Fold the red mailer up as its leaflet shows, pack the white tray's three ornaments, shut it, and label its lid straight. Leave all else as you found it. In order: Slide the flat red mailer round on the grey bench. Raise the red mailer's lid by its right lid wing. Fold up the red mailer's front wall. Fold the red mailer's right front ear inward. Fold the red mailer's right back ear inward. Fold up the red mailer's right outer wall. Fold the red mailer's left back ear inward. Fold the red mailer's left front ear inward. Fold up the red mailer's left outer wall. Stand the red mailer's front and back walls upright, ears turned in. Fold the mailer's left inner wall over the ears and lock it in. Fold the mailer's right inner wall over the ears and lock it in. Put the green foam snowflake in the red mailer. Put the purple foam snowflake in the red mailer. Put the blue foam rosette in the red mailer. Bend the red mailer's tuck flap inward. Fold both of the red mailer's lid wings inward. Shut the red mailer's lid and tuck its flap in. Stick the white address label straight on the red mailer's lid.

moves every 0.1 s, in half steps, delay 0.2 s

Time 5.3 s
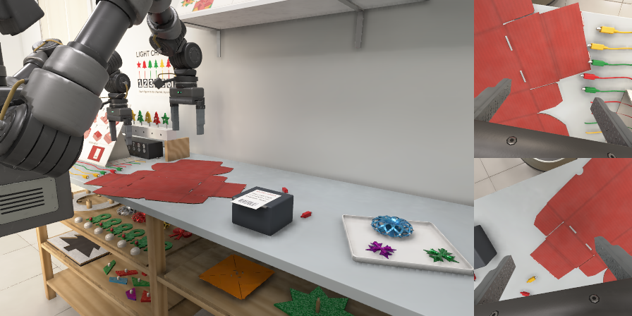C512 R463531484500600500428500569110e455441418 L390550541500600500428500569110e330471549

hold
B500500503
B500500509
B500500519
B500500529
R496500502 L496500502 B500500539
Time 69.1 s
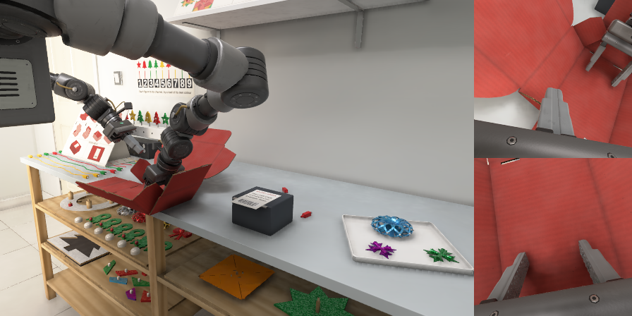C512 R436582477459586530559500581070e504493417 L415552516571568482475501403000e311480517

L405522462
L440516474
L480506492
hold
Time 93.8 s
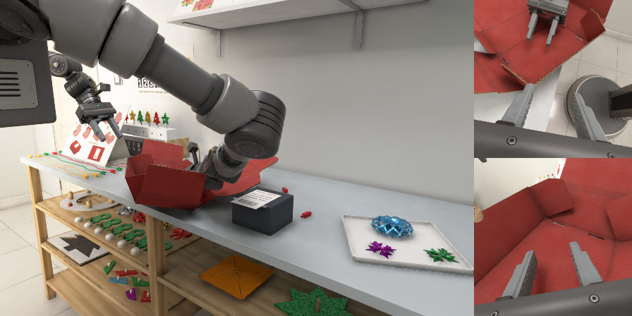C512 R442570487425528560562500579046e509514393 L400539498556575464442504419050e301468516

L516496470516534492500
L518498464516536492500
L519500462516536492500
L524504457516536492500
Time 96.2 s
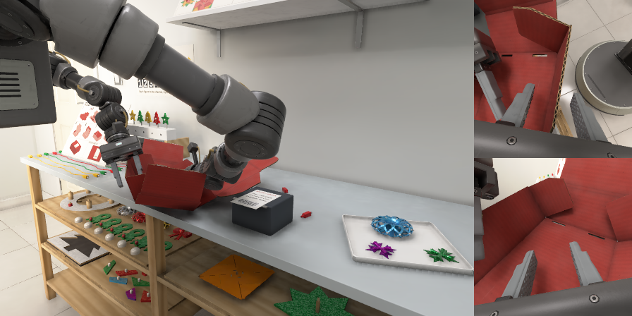C512 R442570487425528559562500579046e509515393 L424565465537581454408526471050e344483515

L500500500500500500460
L500500500500500500467
hold
hold
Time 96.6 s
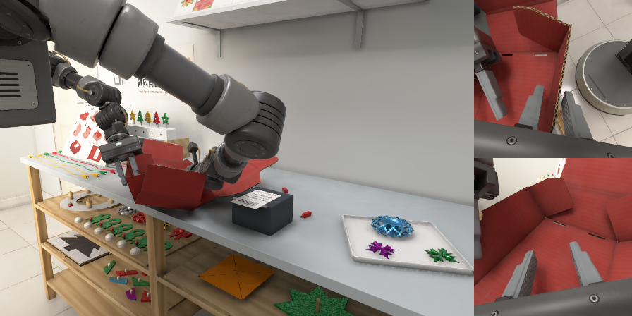C512 R442570487424528559562500579046e509515393 L424565465537581454408526471019e344483515

hold
hold
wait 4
R502462504
R505426506
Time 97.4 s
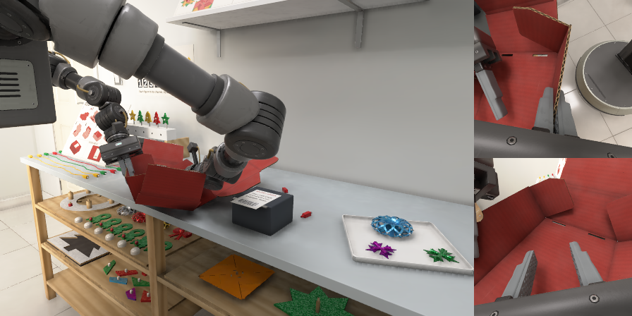C512 R442570487424528560562500579046e509515393 L424566465538581454408526471002e344483515

R506406508
R505410506
R506406508
R505412506
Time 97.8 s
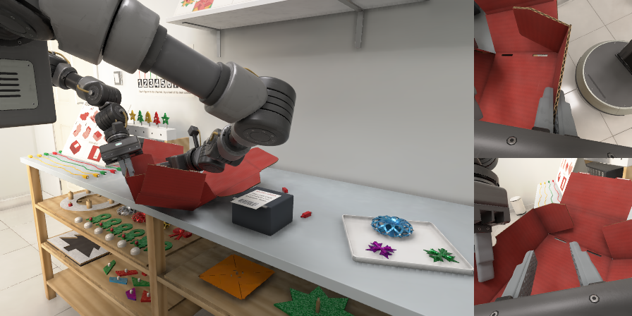C512 R443556488425528560562500578046e513508392 L424566465538581454408526471002e344483515

R503444505 L502508499499500503500
R501478502 L504516500499500507500
L507522501497498508500
L505522502497496508500
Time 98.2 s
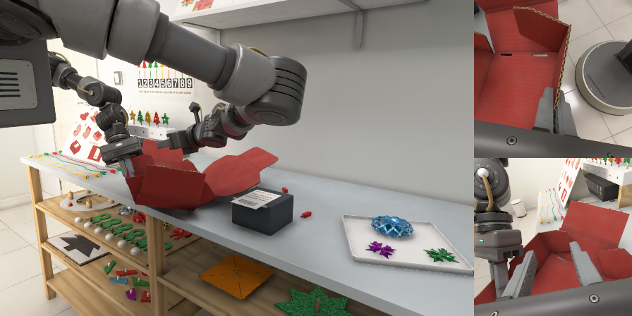C512 R444541489425528560562500579046e518500391 L424567465537581454408525471002e345483515

L504524500499492507500
L504522503499488507500
L504522504497484508500
L507522505497482508500
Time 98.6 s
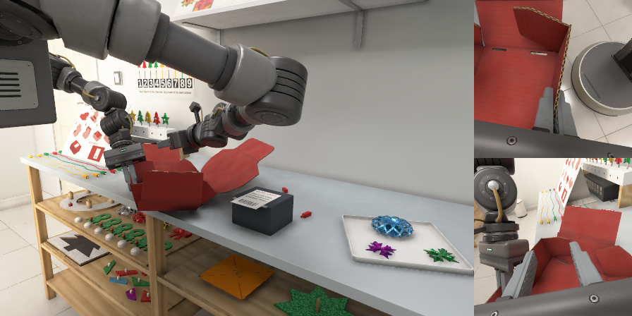C512 R444541489424527559562500579046e518499391 L426571465534582454408519467002e348486514

L509514505497478508500
R508502503498500501529 L509506505497476508500
R543508515492502506500 L510500506496474506500
R582514526487504511500 L511500508496472506500
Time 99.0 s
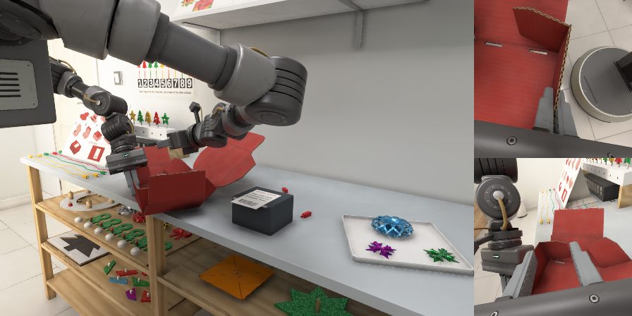C512 R444541489424527559562500579046e518499391 L427575466536583457412514454002e349489513

R604522534484506512500 L511500508495470507500e500500500
R601534533482506513500 L510500506495472507500
R572562529482506513500 L510500506495476507500
R542584522484506512500 L508500507495478507500
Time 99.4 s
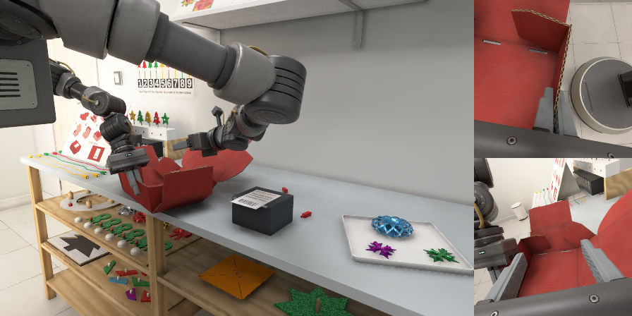C512 R458544494424527559563510577075e517499392 L429575468540583461422509438002e348491513

R515562513490504507500 L505502506495480507500
R504526504 L504500504494484505500
L504500503494486505500
L504500503494488505500
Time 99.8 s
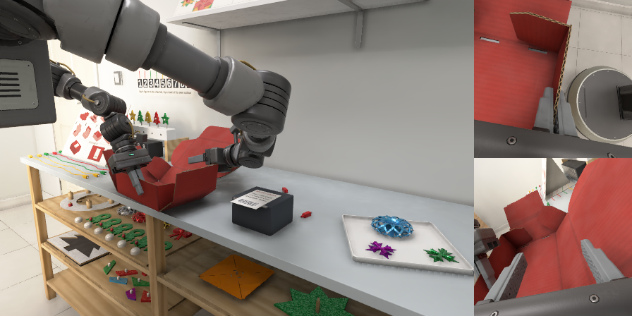C512 R469557499424527559565524573075e512505398 L431575469543584465434502425002e348492512

hold
hold
hold
L500500500
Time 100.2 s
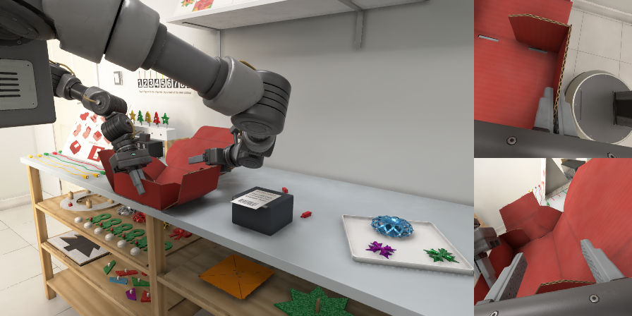C512 R469557498424527559565524572075e512505398 L432575470543584465439499421002e348492512

R500496500
R500472500
R500446500500500500535
R495434498
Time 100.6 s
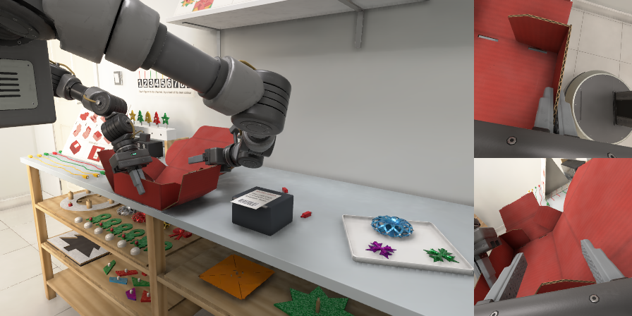C512 R469557498424528559565524572075e512505398 L432575470543584465439499421002e348492512

R485438492
R464458482
R453478476
R464492482500500500500
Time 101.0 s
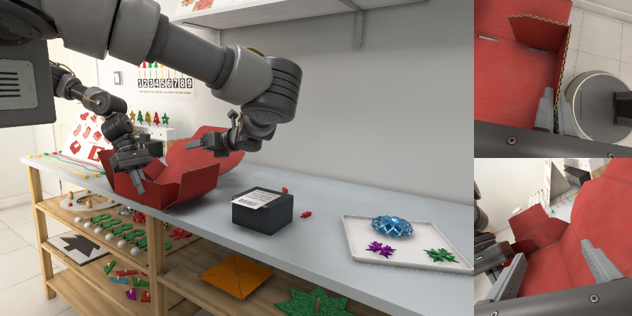C512 R467544498424528559565523572075e516499395 L432575470543584465439499421002e348492512

R488498493
hold
hold
hold
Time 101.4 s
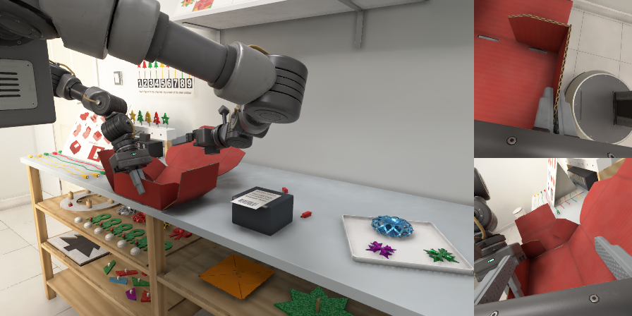C512 R461543495424528559565523572110e518499392 L432575470543584465439499421002e348492512

hold
R503504483493498486470
R508508467487494473500
R513506458483492466500
R513508454482492464500
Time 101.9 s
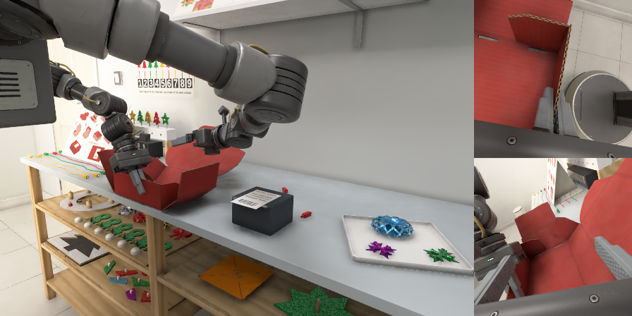C512 R461543493425531558565523572110e518497391 L432575470543584465439499421002e348492512

R514508455482492464500
R512508456483492466500
R512506456483492466500
R514508455483492466500
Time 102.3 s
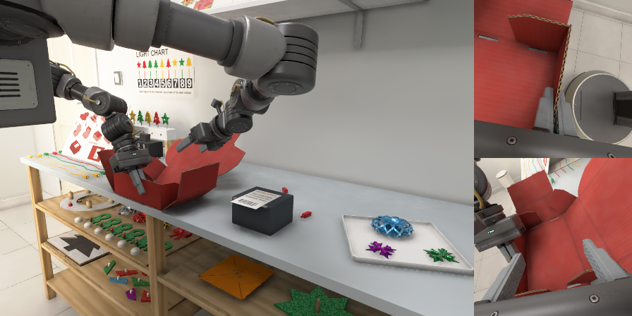C512 R464545484433555549566515573080e522485390 L432575470543584465439499421002e348492512

R515514457482492464500e498446519
R515520459482494464500e494452525
R515530463483494466500e490462529
R518540464481492467500e485478534
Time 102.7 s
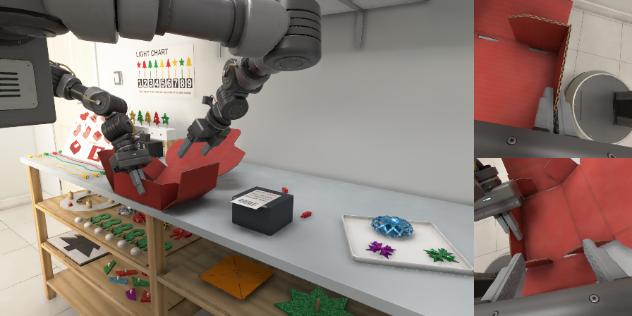C512 R467547475447576538565507576080e523474392 L432575470543584465439498421002e348492512

R524542463483492470500e487486529
R531538463488494475500e494492514
R538528464493498486500
R538526464
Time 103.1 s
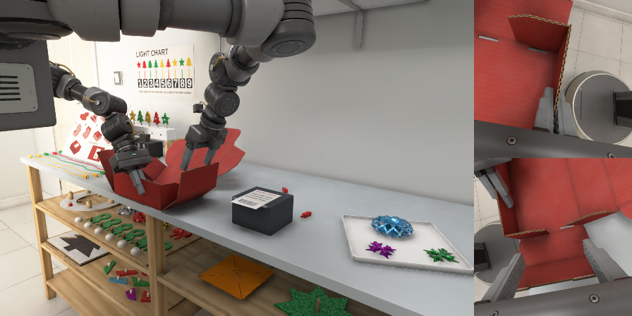C512 R471554467465590526562502578080e521469398 L431575470543584465439499421002e348493512

R540532467
R534542474
R528552480
R522556482 L500500500
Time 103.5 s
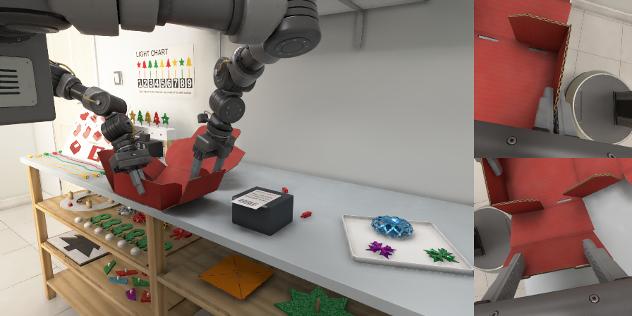C512 R478560460470593523562500579080e523470393 L432575470543584466439499421002e348492512

R520558486
R514556488
R508534494
R502506499
